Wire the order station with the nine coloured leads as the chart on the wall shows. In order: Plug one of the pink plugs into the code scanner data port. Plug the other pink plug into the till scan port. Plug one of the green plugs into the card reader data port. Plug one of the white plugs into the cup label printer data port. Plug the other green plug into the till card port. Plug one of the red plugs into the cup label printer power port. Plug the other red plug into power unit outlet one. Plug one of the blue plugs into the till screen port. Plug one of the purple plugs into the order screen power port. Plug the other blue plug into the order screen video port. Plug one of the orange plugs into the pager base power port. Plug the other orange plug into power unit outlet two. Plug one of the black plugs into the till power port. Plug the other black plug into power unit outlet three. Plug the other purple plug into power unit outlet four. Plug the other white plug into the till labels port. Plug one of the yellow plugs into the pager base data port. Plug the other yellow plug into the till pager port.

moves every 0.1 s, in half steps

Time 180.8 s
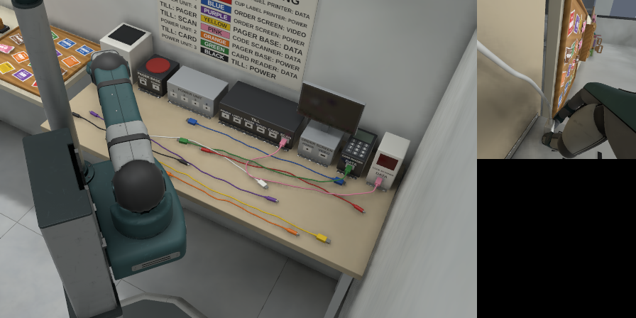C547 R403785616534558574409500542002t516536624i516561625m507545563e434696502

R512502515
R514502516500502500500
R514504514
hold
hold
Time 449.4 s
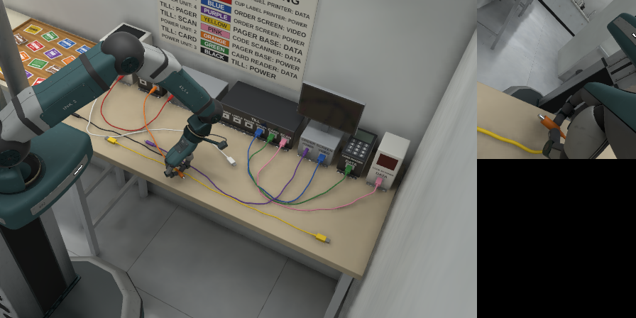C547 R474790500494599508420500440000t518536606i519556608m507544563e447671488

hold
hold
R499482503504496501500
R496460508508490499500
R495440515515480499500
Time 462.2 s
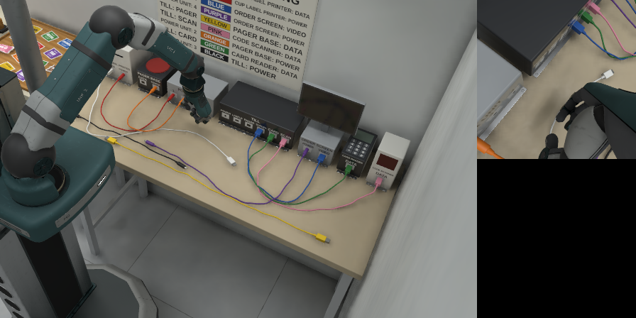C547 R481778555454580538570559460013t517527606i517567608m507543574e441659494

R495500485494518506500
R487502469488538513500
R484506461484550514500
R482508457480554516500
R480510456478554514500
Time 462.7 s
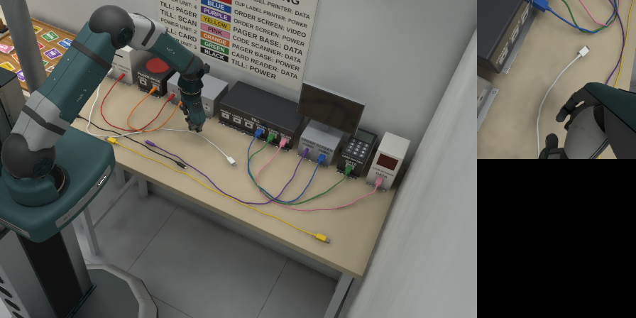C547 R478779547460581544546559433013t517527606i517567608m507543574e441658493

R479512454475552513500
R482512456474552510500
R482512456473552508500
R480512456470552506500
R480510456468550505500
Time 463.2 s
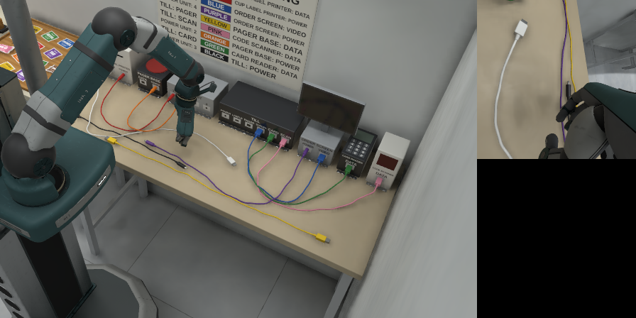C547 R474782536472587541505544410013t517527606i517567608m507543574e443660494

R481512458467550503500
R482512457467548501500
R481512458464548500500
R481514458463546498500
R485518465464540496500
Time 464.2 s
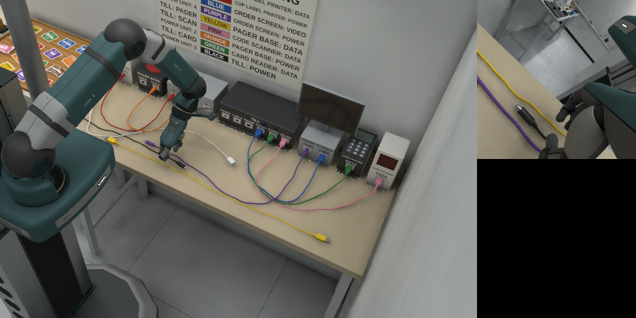C547 R468789518491599506444500417013t517527606i517567608m507543574e447669498

hold
hold
R514504491500504500500t500502499i500498499
R526510484500508500500t500508497i501492497m500500498
R531518480500510500500t500503499i500497499m499500500
R525524482500508500500t501509497i502492497m500500498
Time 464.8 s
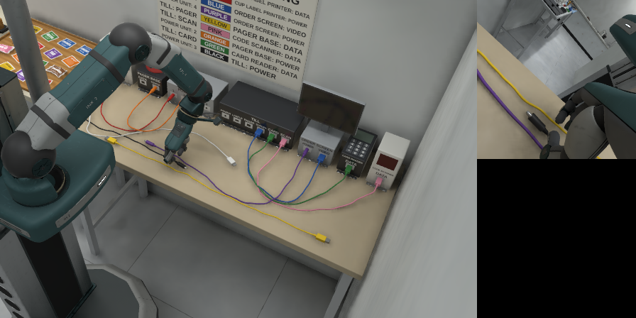C547 R471791516492599506441500419007t517531605i518562606m507543573e450671496

R514526491500504500500t500499501i500500501m500500501
R506524498t501506498i501493498m500500498
R500520500t500497502i499500502m500500501
R498514501i499503502m500500501
R498510501t500497502
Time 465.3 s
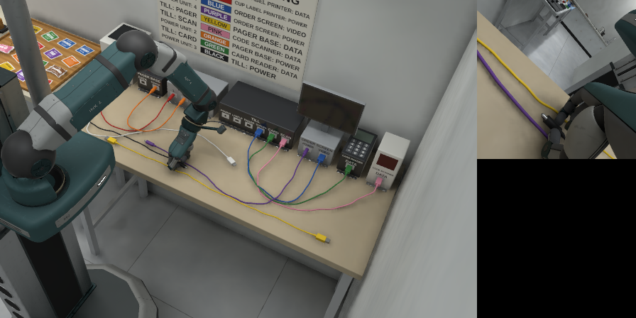C547 R474797514492599507439500421002t518534604i518559607m506543573e453676496

Rt499496503i499504502
hold
Rt499495504
Ri500503502
Rt499494504
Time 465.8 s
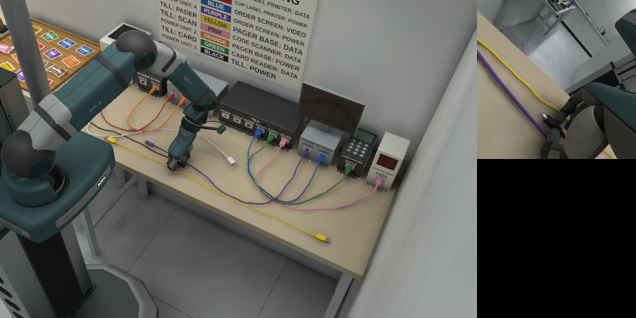C547 R474797514492599507439500421004t518534605i518562608m506543574e453676496

Rt499495504i500501501
Rt499501502i500496500
Ri500495500
Rt499502501
Rt499500501i500499500
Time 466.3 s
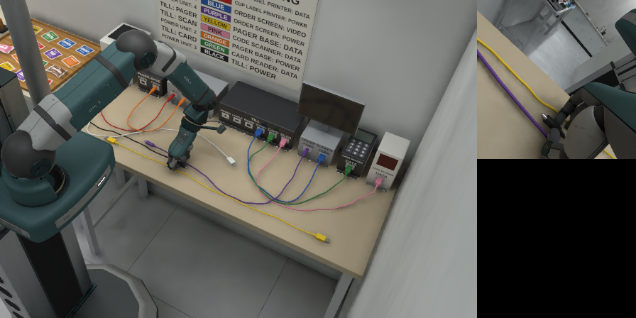C547 R474797514492599507438500421001t518535605i518559608m506543574e453675496

Rt500505498i501493496m500500499
Rt501513493i503486491m500500497
Rt502518490i504481488
Rm500500497
Rm500500497
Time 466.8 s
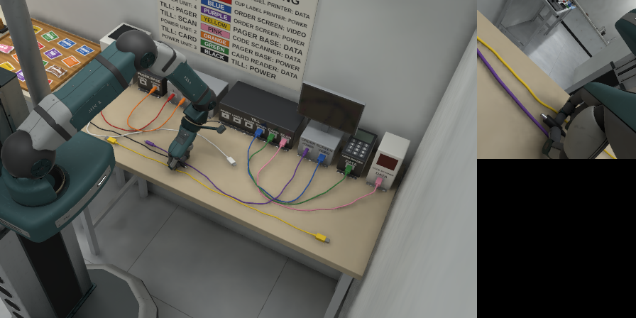C547 R474797514492599507439500421000t518537604i519557607m507543571e453676496

Rm500500497
Rm500500497
Rt502518490m500500497
hold
Rm500500497
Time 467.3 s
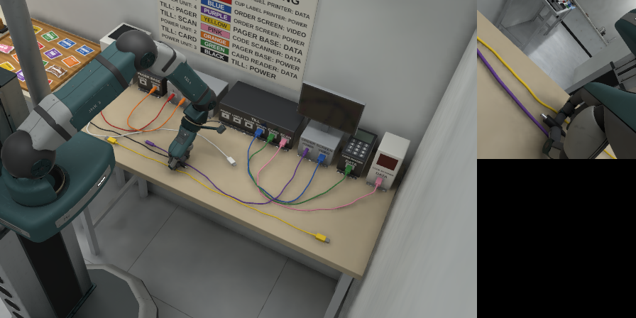C547 R474797514492599507439500421000t519537604i519557607m507543566e453676496

R499504498
R499498498
R499492498i504482488m500501498
R501484497
R501474497
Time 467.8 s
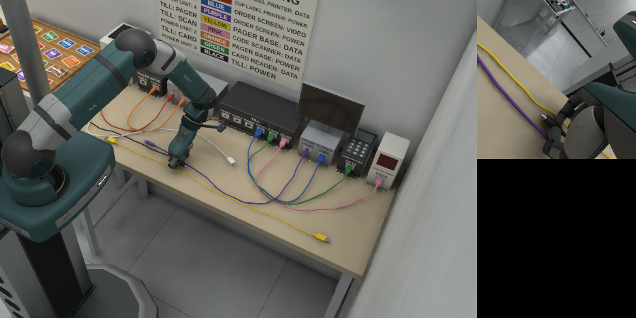C547 R474794514492599507439500421000t518537605i518557607m507544563e452674496

R500470500
R500478500
hold
hold
hold
hold
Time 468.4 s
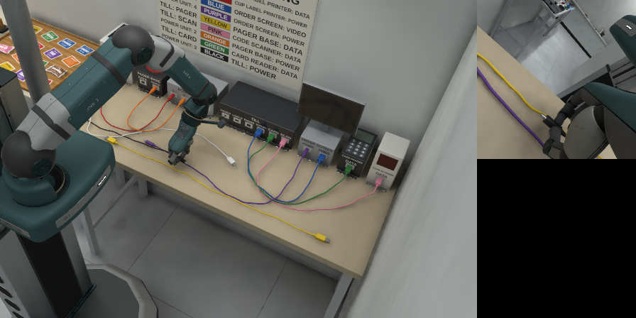C547 R474791514492599507439500421000t518537605i518557607m507544563e451671495

R511490494501502502500
R525482487503502503500
R544484475506504504500
R560492466506508504500
R571496462506508506500
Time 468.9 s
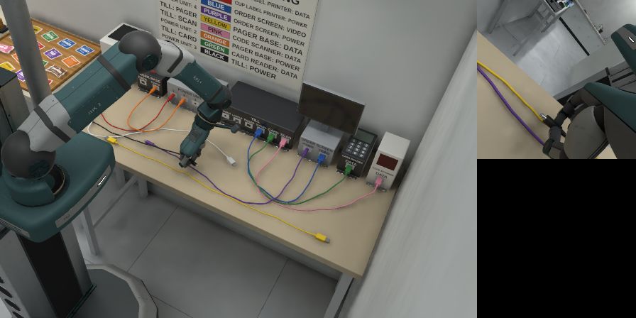C547 R485788508488599511435501424000t518537605i518557607m507544563e456671490

R575498460508508505500
R576496462508506505500
R573496461508506505500
R573498461508506504500
R574498463510504503500
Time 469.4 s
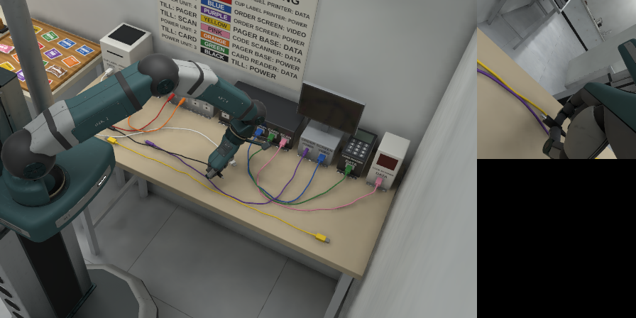C547 R505787497484597520431503428000t518537605i518557607m507544563e467679479

R576498462510504503500
R575498460510504503500
R573498461510502503500
R572498463510502503500
R563500469507500502500
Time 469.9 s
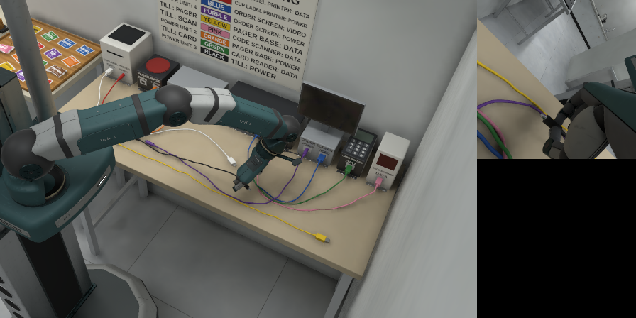C547 R525786487481594528429507430000t518537605i518557607m507544563e476694470

R551502475507500502500
R529500485
R509500495
hold
hold
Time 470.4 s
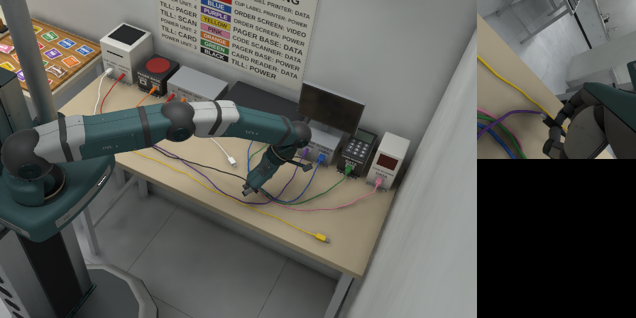C547 R530786484480593531429508430000t518537605i518557607m507544563e478703466

hold
R497482503504496499500
R493460509508490497500
R486438516511484496500
R483424523515478495500
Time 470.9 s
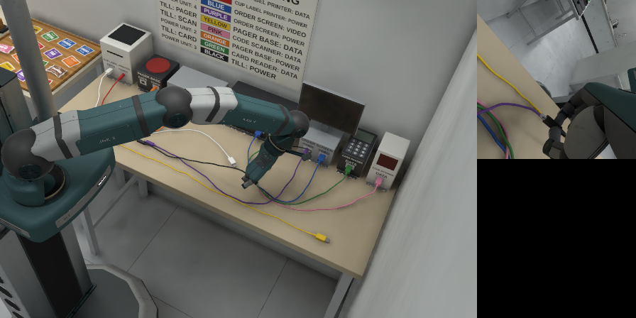C547 R529776487480592535436515425000t518537605i518557607m507544563e477693467

R479410531518472491500
R473400537522466490500
R466406546523460492500
R462422554521456493500
R459446562521456493500
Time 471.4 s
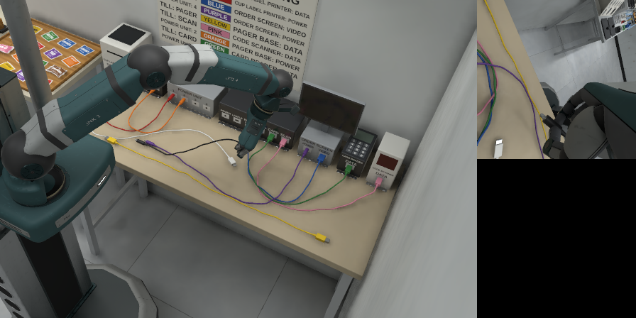C547 R521755498474586544463533413000t518537605i518557607m507544563e465666470

R454466568519454493500
R450484573517454494500
R451498575517454494500
R452514573517454494500
R454530568516454492500
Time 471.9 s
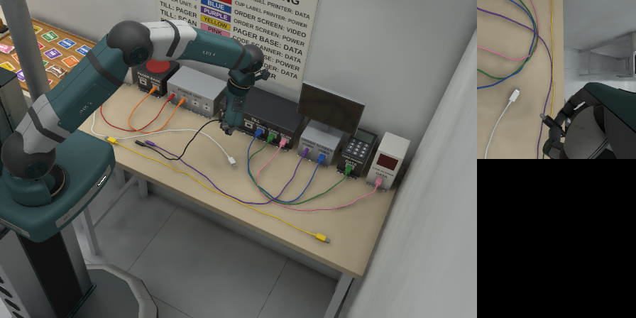C547 R506752520459581543509550414000t518537605i518557607m507544563e454657477

R460550561518454491500
R465566555518454491500
R471588549516456492500
R475604543516456492500
R485604546516456490500
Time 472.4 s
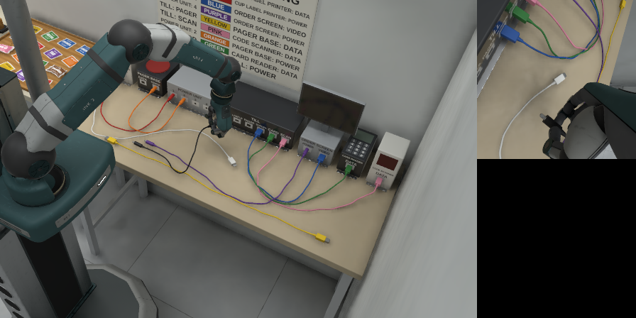C547 R497774535448578535546560435000t518537605i518557607m507544563e452662486

R496596553516460490500
R511570560512470491500
R523544564508478493500
R529524556505486496500
R525512544503490497500
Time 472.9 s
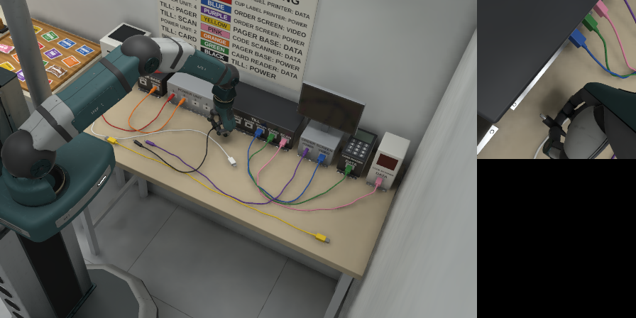C547 R500788549444578528562562452000t518537605i518557607m507544563e455678495

R515504524
hold
R502500499
hold
hold
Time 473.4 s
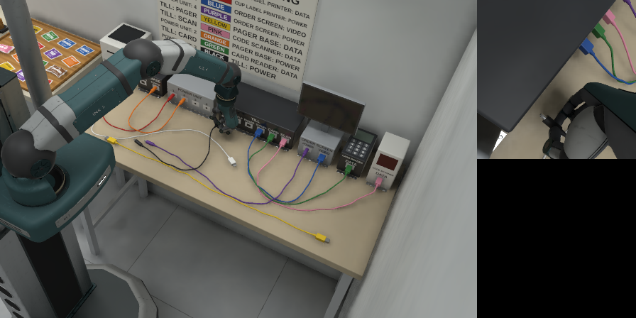C547 R502788552444578528564562454000t518537605i518557607m507544563e456682497

hold
hold
R504500505501500497500
R509502512503498497500
R510504516505498496500
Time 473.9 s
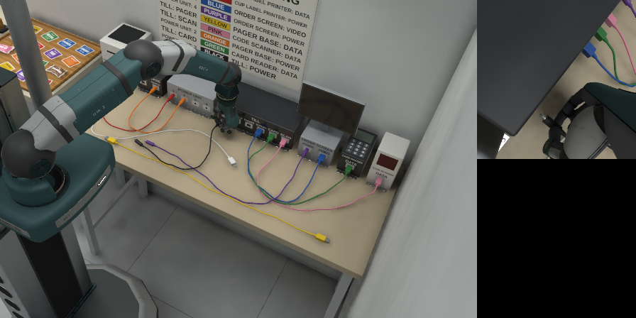C547 R503789554445579528565561455000t518537605i518557607m507544563e456682497

R510504516
R509502514503500497500
R509500512
R506496511
R503496509500498500500
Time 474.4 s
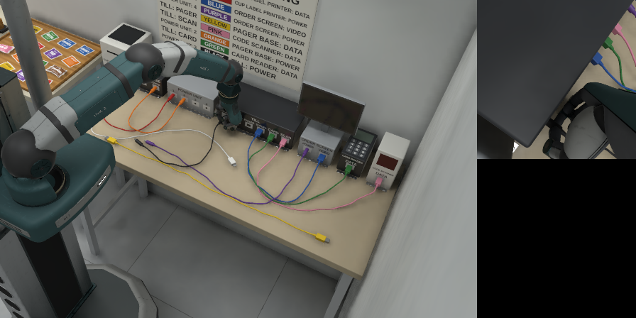C547 R505789557447579530566561457000t518537605i518557607m507544563e456685498

R500498506
R499502504
R499504503
R501506502
R502504499
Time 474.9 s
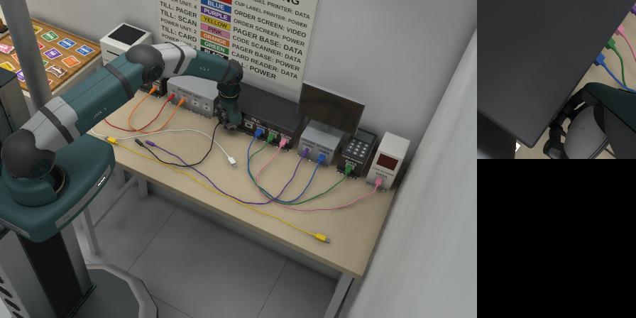C547 R506789558446579529567561457000t518537605i518557607m507544563e456687499

R506502498
R504500499500502500500
R502496499
R500494500
hold
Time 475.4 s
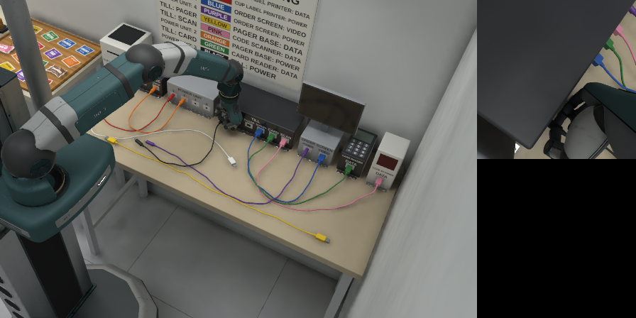C547 R506789558447579530566561457000t517537605i518557608m507544563e456686498

R501498502
R501502502500498500500
R501502504
R502502506
R502500506
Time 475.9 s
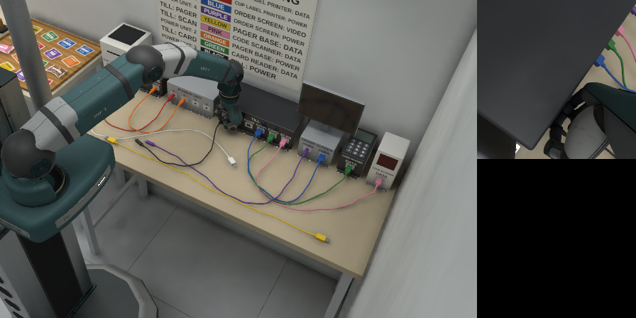C547 R506789558446579529567561457000t517537605i518557608m507544563e456687499

hold
hold
R505496507
R507494512
R507496514
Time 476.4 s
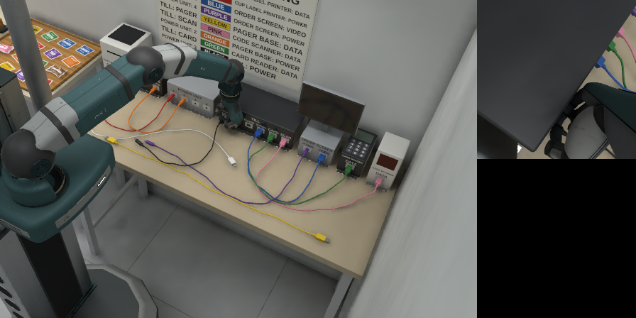C547 R506789559446579529566561457000t516538605i518557608m507544563e457688499

R508498516
hold
hold
hold
hold
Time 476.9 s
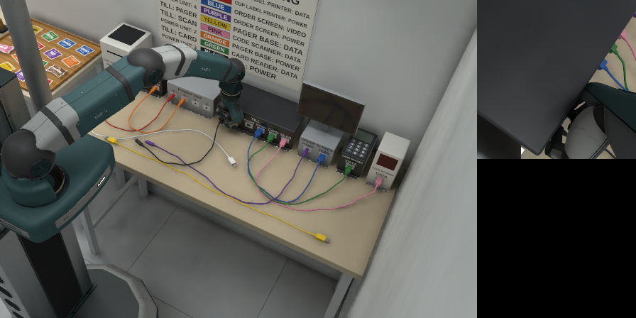C547 R507789560446579529566561457000t516538605i518557608m507544563e457690499

R501500502500500500500
hold
R501500502
hold
R500500500500500500500
hold
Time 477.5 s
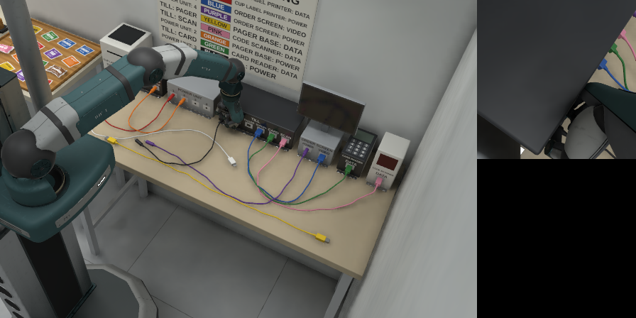C547 R507789560447579529566561457000t517538605i518557608m507544563e457689499

hold
hold
R500500500
Rt505518489i504482488m500501500
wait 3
Rt503510494i502489494
Rt500501500i500499500
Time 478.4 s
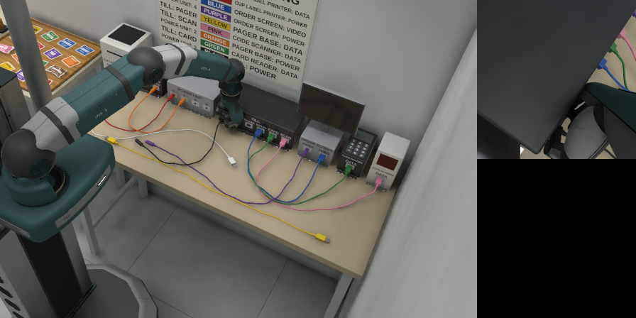C547 R507789559447579529567561457000t517537605i518557608m507545563e457689499

Rt500498500i500502500
Rt500496501i500504500
Rt500492500i499508499m500499502
Rt500492500i499508499m500498506
Rt500494501i499505500m500498507
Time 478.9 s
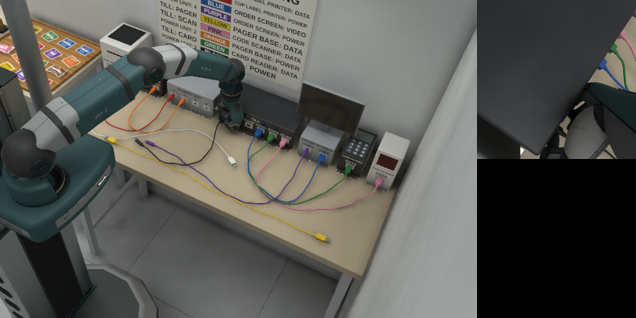C547 R507789560447579529566561457010t517529606i518565607m507544565e457689499

Rt501498501m500499507
Rm500500506
hold
hold
R510482498502496499500t500502499i500498499
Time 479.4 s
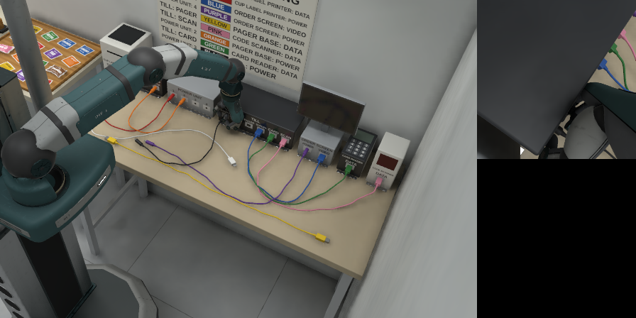C547 R507789560446579529566561457013t518527607i517566608m507543573e457689499

R515464495503492497500t500506498i501495498m500500499
R498452477507482491500t500503499i501497499m500501500
R473452461514472484500t500506498i501495498m500500498
R445462448516460479500t500499500i500499500m500500501
R424476438515452476500t500503499i500496499m500500498
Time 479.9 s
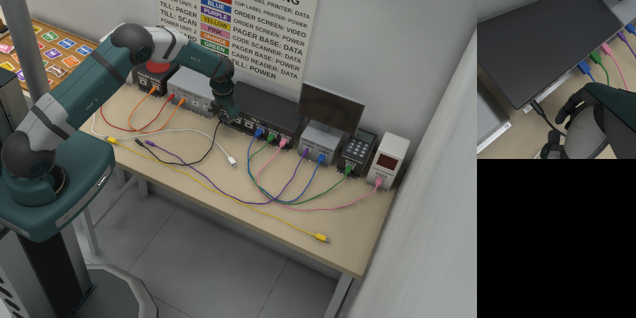C547 R503779552450582526580556478005t518533605i518561606m507543572e452669492

R414490433514448474500t500497502i499503502m500500502
R411500430511448473500
R411506430511450471500
R414510433507450468500
R415516435505450466500
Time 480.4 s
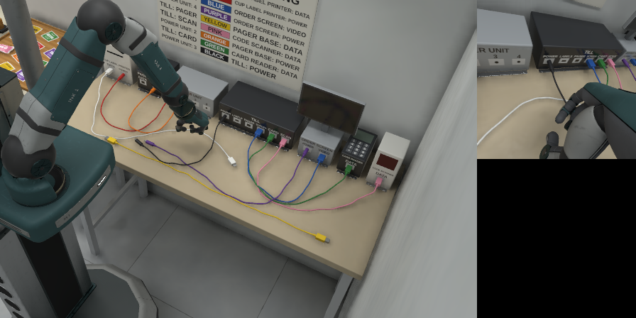C547 R478779532468594513591527530009t518530606i518564608m507543574e439648482

R416522439505452466500
R425528446503456467500
R437532455502462470500
R452536466502472476500
R467532478502480482500
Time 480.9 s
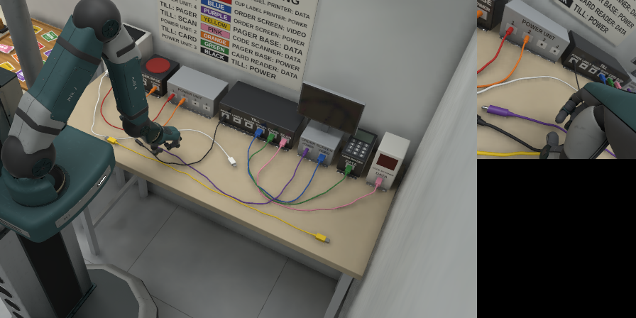C547 R463787519491599508579502561009t518530606i518564608m507543574e437647484

R481520490501488491500
hold
R498502501500500500500
hold
hold
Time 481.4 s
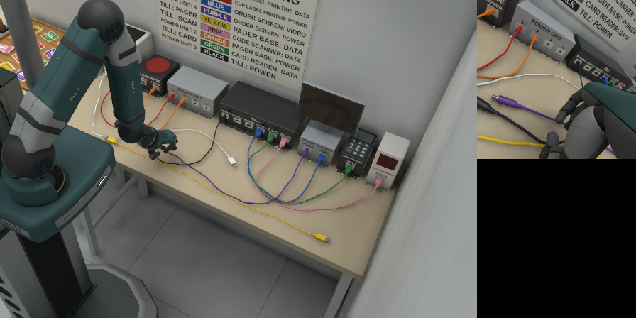C547 R461789518494599508577500563009t518530606i518564608m507543574e438650486

R486504514500494500500
R471508525500488500500
R461516533500486500500
R460522531501486502500
R471524519
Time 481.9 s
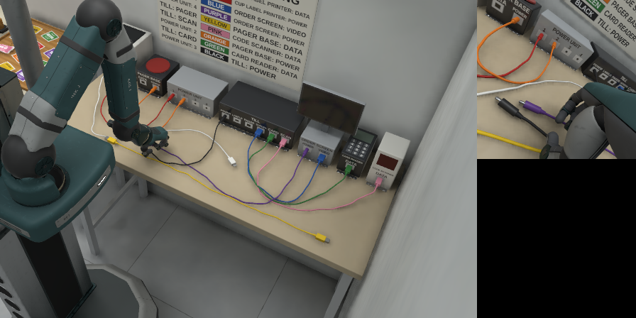C547 R453793525493600507571500571009t518530606i518564608m507543574e435653492

R484524508500496500500
R492522501
R496518499
R497510499
R497504499
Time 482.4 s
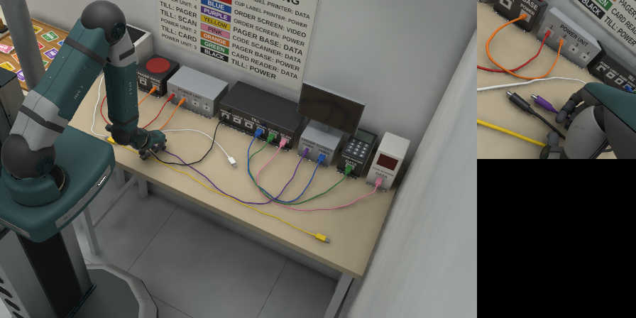C547 R452797525493599507570500572009t518530606i518564608m507543574e437657496

hold
Rt500499500
Rt500505500i500495500
hold
Rt500504500
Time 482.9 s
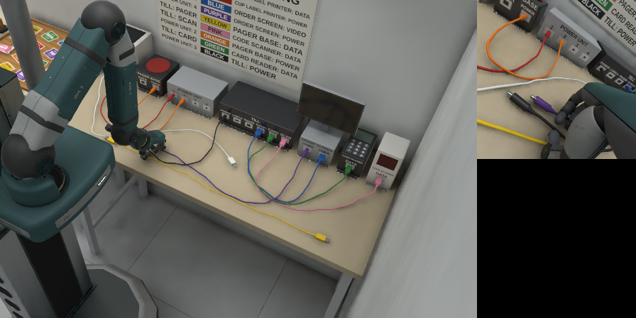C547 R452797525493599507570500572005t517533606i518562608m507543574e437657496

Ri500495500
Rt500502500
Ri500495500
Rt500503500i500495500
hold
